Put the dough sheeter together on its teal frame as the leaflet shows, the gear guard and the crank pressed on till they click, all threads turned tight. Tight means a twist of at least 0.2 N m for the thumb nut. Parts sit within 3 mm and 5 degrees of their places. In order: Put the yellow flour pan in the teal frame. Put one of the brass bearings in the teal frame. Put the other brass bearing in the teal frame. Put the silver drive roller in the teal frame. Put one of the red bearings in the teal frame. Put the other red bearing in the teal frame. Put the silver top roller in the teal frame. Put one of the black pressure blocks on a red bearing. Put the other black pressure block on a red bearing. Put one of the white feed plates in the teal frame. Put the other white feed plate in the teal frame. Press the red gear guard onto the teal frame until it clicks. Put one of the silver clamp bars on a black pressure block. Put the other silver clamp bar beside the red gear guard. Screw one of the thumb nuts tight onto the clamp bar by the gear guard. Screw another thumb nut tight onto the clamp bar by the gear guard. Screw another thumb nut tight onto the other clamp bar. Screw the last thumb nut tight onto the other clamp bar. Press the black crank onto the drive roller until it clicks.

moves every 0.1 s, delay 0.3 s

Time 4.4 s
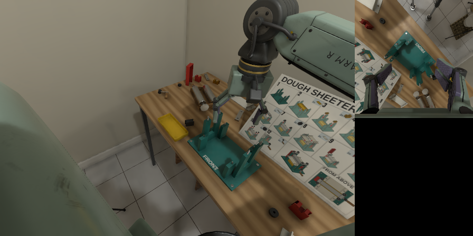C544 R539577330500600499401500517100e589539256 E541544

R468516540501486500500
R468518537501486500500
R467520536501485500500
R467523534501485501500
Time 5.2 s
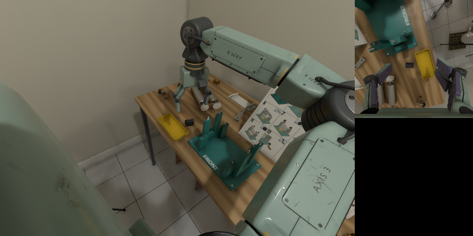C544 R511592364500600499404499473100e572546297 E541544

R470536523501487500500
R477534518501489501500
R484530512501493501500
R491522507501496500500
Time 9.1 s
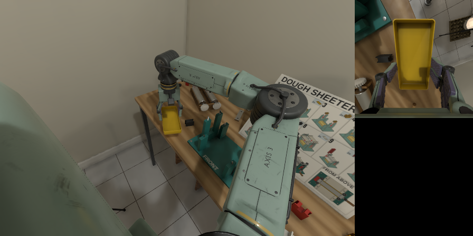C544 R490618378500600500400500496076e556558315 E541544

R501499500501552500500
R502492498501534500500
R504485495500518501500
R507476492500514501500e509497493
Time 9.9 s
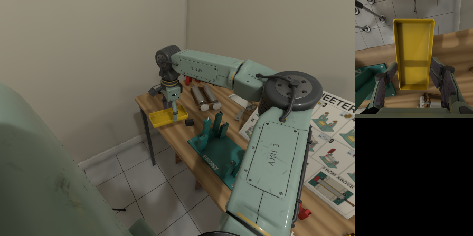C544 R492611376499600500463499593076e556549312 E541544

R515469487500519499500e510491488
R517470487499519500500e508484485
R518471486499518500500e509484483
R520474486499518500500e512495486
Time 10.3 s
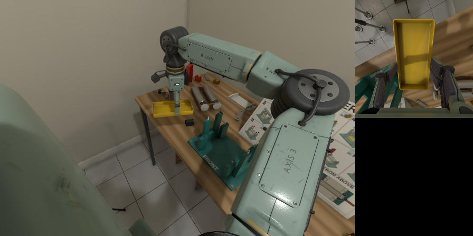C544 R498597371499600501491499600076e561545307 E541544

R523478486500518500500e515499485
R526483485500518500500e515495481
R528486484499519500500
R530489484499519500500
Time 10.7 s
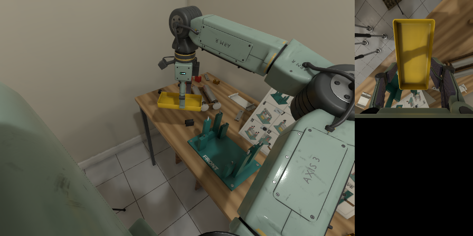C544 R506584365500600500520500598076e566540300 E541544

R531493484499518500500
R533496484500518499500
R532498484500518499500
R530502484499518500500
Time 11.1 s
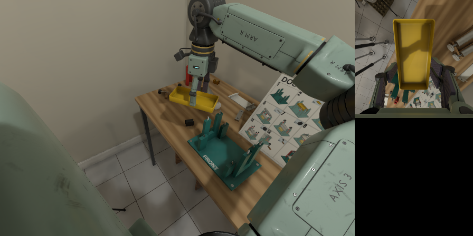C544 R518577358499600500547500588076e573538289 E541544

R528508486499518500500
R523516490500516500500e513508483
R516521492500513500500e515520492
R509518496500508500500e511520498
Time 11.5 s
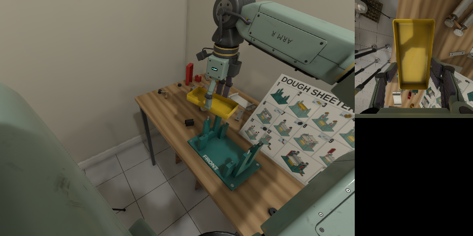C544 R532576351500600500570500572076e580536277 E541544

R504513498500504500500
R501508499
R501504500
hold
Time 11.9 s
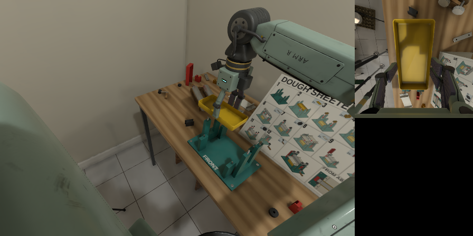C544 R539584347499600500582500557076e586542272 E541544

R500501500
hold
hold
hold
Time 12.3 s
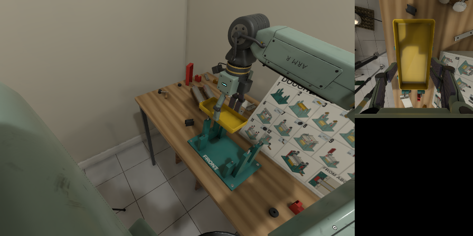C544 R540586347500600500583500556076e587543271 E541544

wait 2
R505499492501501500500
R511499482502501501500
R516499475503500502500
R518501473504500503500
R513509480503500503500
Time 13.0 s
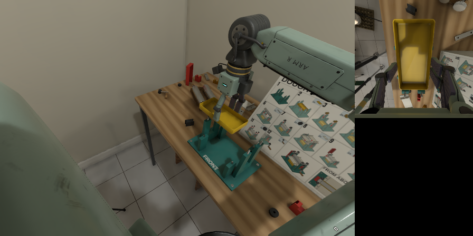C544 R541586345500600501583500555076e587543269 E541544

R507516489502500502500
R503516496
R501514497
R501512498
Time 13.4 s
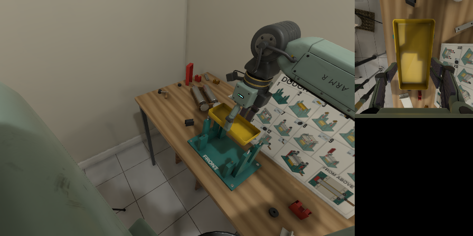C544 R547588335496600507583500555076e593548255 E541544

R501512499
R501517500498500499500
R500523501496500497500
R499525501495500496500
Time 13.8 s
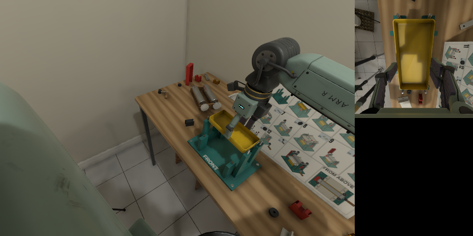C544 R548594334495600507584500555076e595552252 E541544

R499525501496500497500
R499523501
R500523500
R500528500
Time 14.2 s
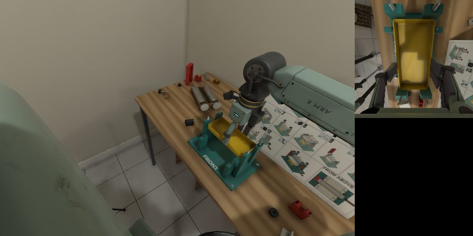C544 R548604334499600502583500555076e595553256 E541544

R501533500
R500533500
R500527500
R500518500
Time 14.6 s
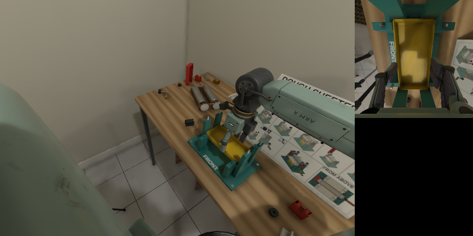C544 R548615334500600500584500555076e596558257 E541544

R500512499
hold
hold
hold
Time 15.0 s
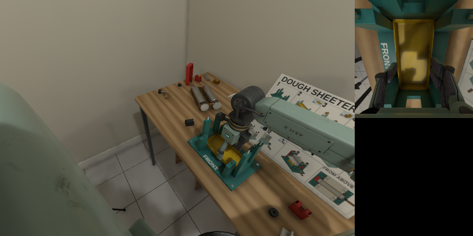C544 R548627334500600500584500555076e597563258 E541544

R500502500500500499512
hold
hold
hold
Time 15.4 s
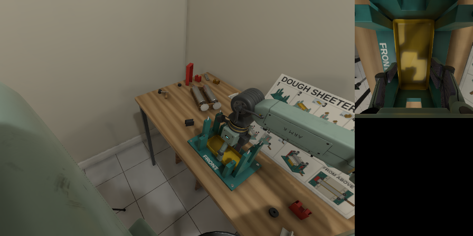C544 R548628334500600500584500555076e597564258 E541544

hold
hold
R500494500
R500483500
R502470500
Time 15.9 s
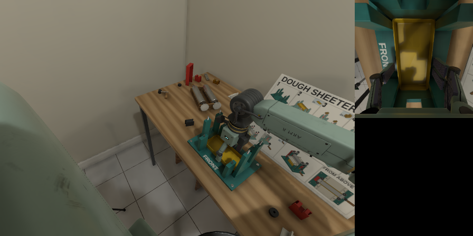C544 R548629334500600500584499555088e597564258 E541544

R506458500500501500500e498485495
R512452499500502500500
R520452498499503500500
R527457492499505500460
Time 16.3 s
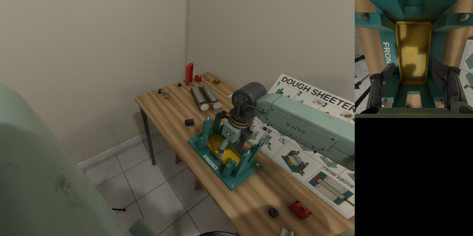C544 R549621334501600501583499555088e596560257 E541544

R533464484500506500460
R535473474500506500460
R533483465499506500460
R534491460499506500467
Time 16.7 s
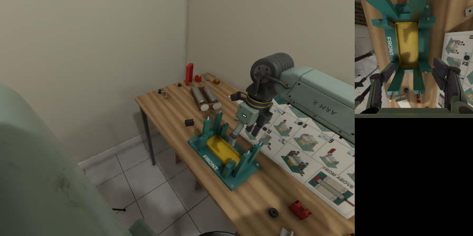C544 R557601332501600500586499551088e595552251 E541544

R534498458499505500500
R533504459499505500500e492499450
R534509460499505500500e488496451
R535512461499505500500
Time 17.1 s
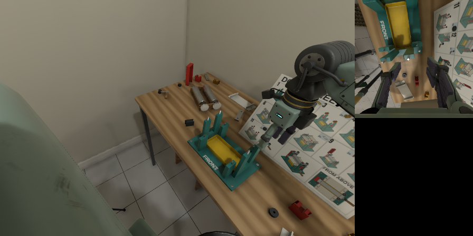C544 R572592318500600501590499543057e595551233 E541544

R536514462500505500500
R535515463500504500500e484501461
R534517462499504500500e482497464
R533517463499503499500
